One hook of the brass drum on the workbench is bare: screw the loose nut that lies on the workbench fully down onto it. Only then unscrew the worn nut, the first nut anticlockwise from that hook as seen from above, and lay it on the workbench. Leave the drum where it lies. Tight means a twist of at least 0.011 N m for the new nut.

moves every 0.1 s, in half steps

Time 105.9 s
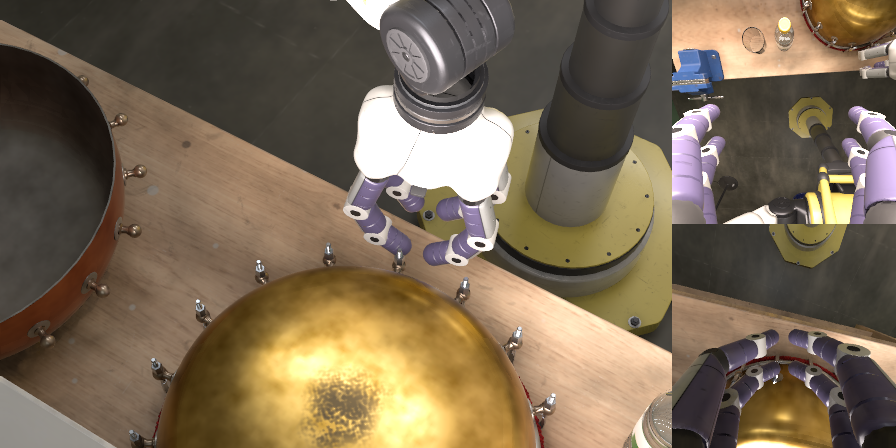C561 R520754392499600501596501471014t530480735i529520734m471520735r471480734e454655487 L609676373500600500419500558202t529617735i529383735m471383735r471617735e721627379

R471500472
R483500475
R479500493r500501500
R482498513e487492519
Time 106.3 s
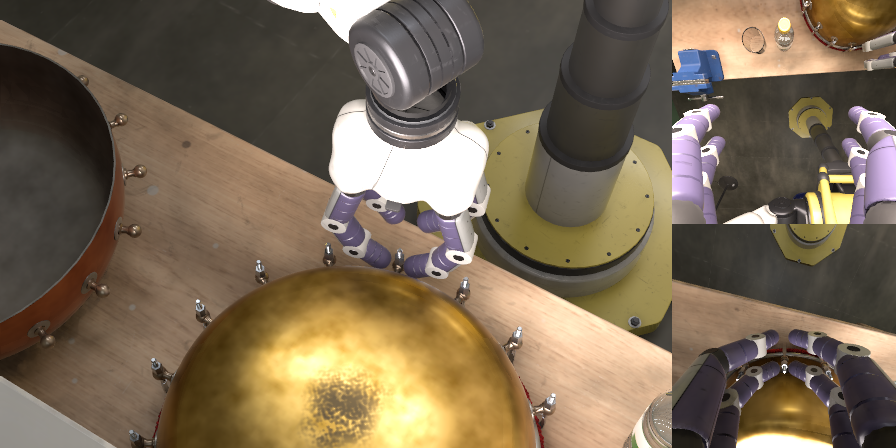C561 R515753389500600501596500471014t530480735i529520734m471520735r471480734e452658487 L609676372500600500419500558202t529617735i529383735m471383735r471617735e721627379

R497498523e489486520
R500500528
R490500527m500497499 L501500499
R482500524
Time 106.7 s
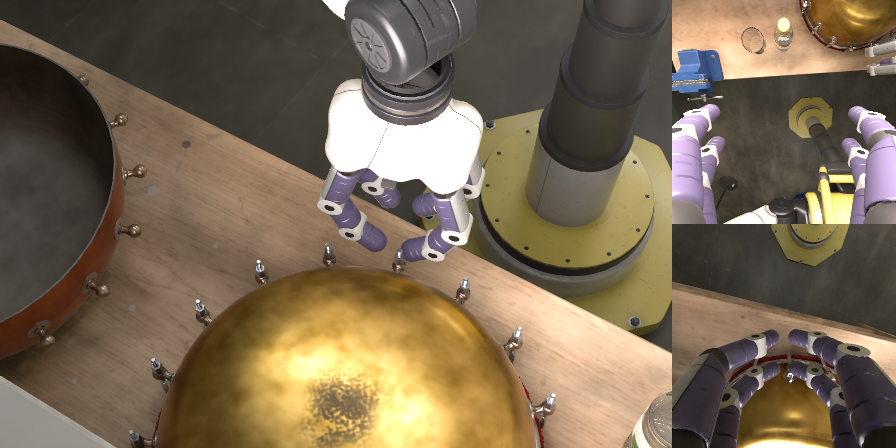C561 R514753395500600500596500471014t530480735i529520734m471522735r471480734e449656491 L608676372500600500419500558202t529617735i529383735m471383735r471617735e721627379

R486500520m500497499
R524500501m500497499
R570500479m500499500e546492458
R558500473m500501500
